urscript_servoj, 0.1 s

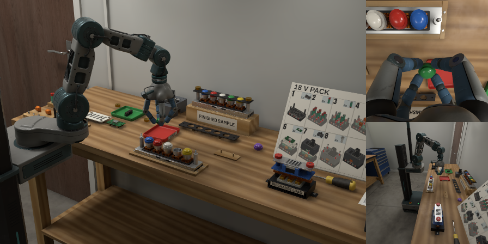R joints 71 -40 10 110 0 59 -75, 415 -333 113, 0 0 -100, 71 70 0, 30, tips 0 -24 157, 24 0 157, 0 25 158, -25 0 157. Torso joints 588. Base. Camera -1007 -1400 875, 76 51 -40, 56 -83 0
servoj([1.2334, -0.6990, 0.1828, 1.9279, -0.0053, 1.0293, -1.3101])
rq_move(207)
set_thumb([0.000, -0.024, 0.157])
set_index([0.024, 0.000, 0.157])
set_middle([0.000, 0.025, 0.158])
set_ring([-0.025, 0.000, 0.157])
set_torso([0.588])
set_base([0.000, 0.000, 0.0000])

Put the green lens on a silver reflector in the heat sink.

servoj([1.3070, -0.6455, 0.2134, 1.8888, 0.0026, 1.0371, -1.4418])
rq_move(231)
set_thumb([0.000, -0.016, 0.154])
set_index([0.011, 0.000, 0.151])
set_middle([0.000, 0.010, 0.151])
set_ring([-0.011, 0.000, 0.151])
set_base([0.000, 0.000, 0.0003])
